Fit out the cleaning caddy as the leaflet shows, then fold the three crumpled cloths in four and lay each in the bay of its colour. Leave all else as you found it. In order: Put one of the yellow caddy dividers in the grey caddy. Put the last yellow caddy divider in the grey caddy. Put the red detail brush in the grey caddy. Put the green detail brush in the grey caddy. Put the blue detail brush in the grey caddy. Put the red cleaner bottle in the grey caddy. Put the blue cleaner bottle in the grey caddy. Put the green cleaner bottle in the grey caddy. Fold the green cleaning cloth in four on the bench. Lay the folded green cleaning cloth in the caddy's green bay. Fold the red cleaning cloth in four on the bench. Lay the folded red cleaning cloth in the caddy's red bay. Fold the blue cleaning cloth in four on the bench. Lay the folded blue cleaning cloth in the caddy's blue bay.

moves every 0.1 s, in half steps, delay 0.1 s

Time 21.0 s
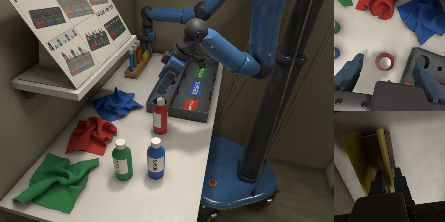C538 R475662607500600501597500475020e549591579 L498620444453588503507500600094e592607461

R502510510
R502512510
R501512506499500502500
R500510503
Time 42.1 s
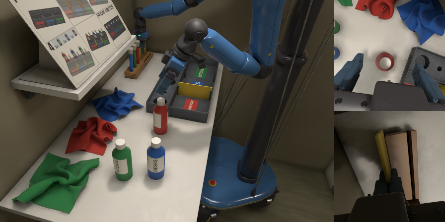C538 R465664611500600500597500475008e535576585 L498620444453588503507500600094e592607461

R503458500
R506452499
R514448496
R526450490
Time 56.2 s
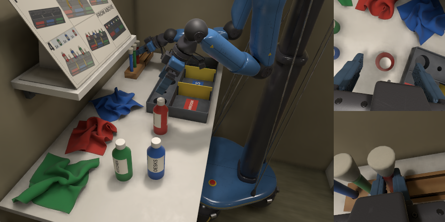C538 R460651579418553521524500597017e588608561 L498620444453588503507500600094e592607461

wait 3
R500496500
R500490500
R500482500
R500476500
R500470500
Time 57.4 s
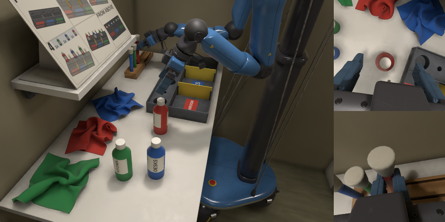C538 R461641579418553521524500597017e589608561 L498620444453588503507500600094e592607461

R510464498
R507474498
R504484498
R504492498
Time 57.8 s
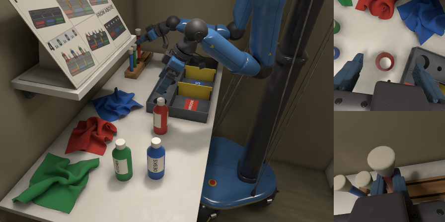C538 R463634578418553521524500597017e591609561 L498620444453588503507500600094e592607461

hold
R500500500
hold
B499500500
B490500500
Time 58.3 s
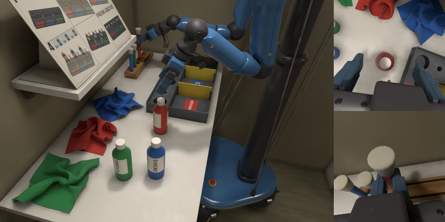C538 R463633578418553521524500597017e591609561 L498620444453588503507500600094e592607461

B476500500
B461500500
B453500500
B451500500
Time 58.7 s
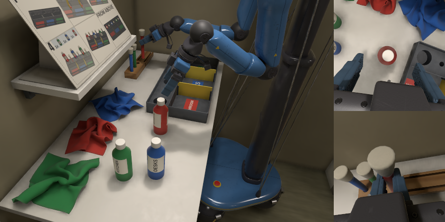C538 R471634576418553521524500597017e600609559 L505621442454589503507500600094e601607459

B458500500
B471500500
hold
hold
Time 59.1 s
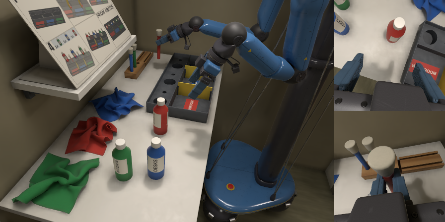C538 R492631571417552521524500597017e618609554 L527619437452588504507500600094e619607455

hold
hold
hold
hold
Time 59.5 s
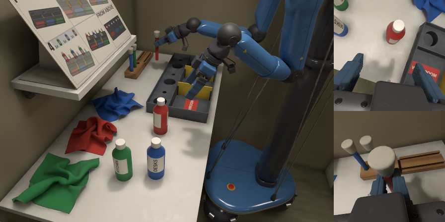C538 R488634572418553521524500597017e618609555 L523620438454589503507500600094e619607455

hold
hold
hold
hold
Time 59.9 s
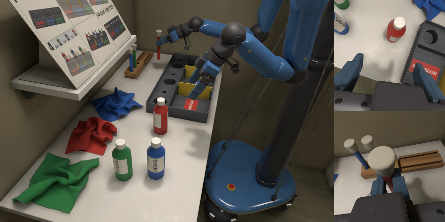C538 R491632571417552521524500597017e618609554 L526620437453588503507500600094e619607455

R502500491
R507496480
R511496465
R511500449
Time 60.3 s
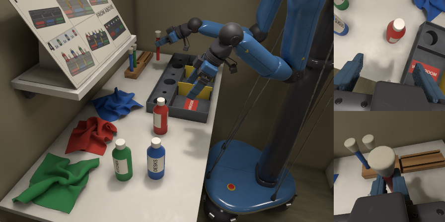C538 R490633569418553521524500597017e618609554 L525620437453588503507500600094e619607455

R508502437
R509502430
R512500426
R513500425
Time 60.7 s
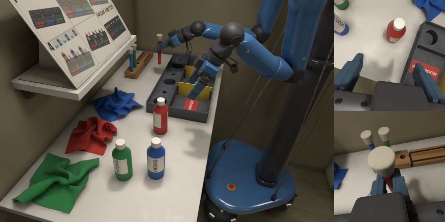C538 R493633556418553521525500597017e620609553 L525620437453588503507500600094e619607455

R514500426
R513500428
R512500426
R510502425
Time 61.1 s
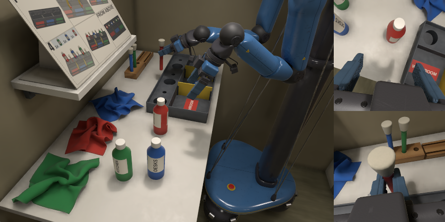C538 R496633540417552521525500597017e620609552 L525620437453588503507500600094e619607455

R511502424
R513502425
R511502424
R509502424
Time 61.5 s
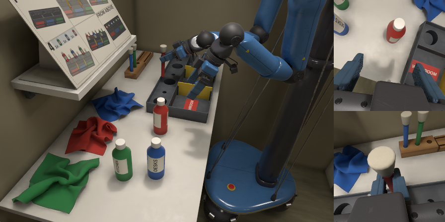C538 R498633523417552521525500597017e617608548 L525620437453588503507500600094e619607455

R507506425
R505510431
R502514447
R502518463
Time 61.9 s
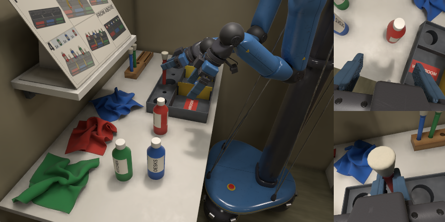C538 R500635507417552521525500597017e612607542 L525620437453588503507500600094e619607455

R503522481
R502522494
R500516500
R500510500
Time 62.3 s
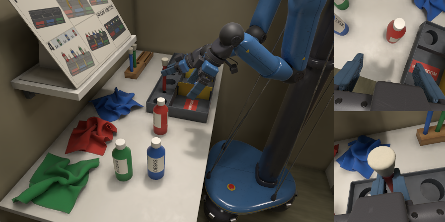C538 R500639502417552521524500597017e610606540 L525620437453588503507500600094e619607455

R500504500
hold
hold
hold
hold
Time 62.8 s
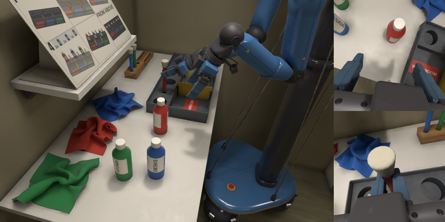C538 R500641502417553521524500597017e610606540 L525620437453588503507500600094e619607455

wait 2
R503500500
R503502500
R503504500
R503506500
R501508498
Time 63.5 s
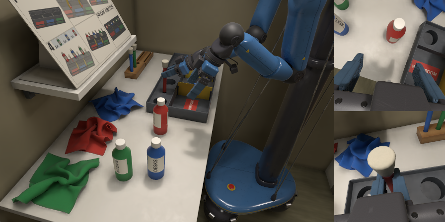C538 R500641502417553521524500597017e611607540 L525620437453588503507500600094e619607455

R500508500
R500506500
R500506500
R500504500
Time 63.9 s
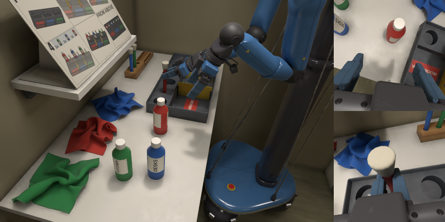C538 R501643502418553521524500597017e611607540 L525620437453588503507500600094e619607455

R500502500
hold
hold
hold
R500504500
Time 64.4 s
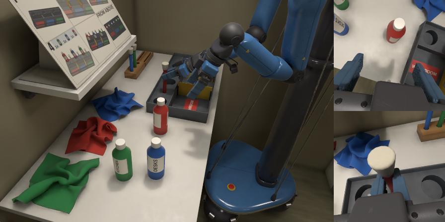C538 R500644502417553521524500597017e611606540 L525620437453588503507500600094e619607455

R500510500
R500514500
R500518500
R500520500501500498500
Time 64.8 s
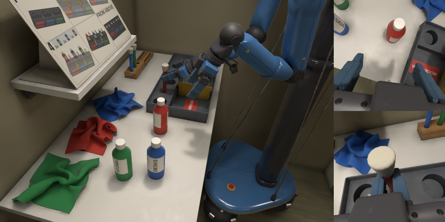C538 R500646502417552521524500597017e610606540 L525620437453588503507500600094e619607455

R500518500
R500514500
R502512501
R502512501
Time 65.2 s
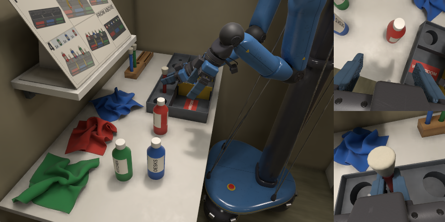C538 R500650502418553521524499597017e610606539 L525620437453588503507500600094e619607455

R500510500
R500510500
R500512500
hold
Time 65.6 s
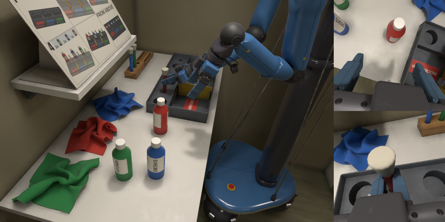C538 R500651502417552521524499597017e609606539 L525620437453588503507500600094e619607455

hold
R499510502498500499510
R499508502
R499506502
R499502502498500499519
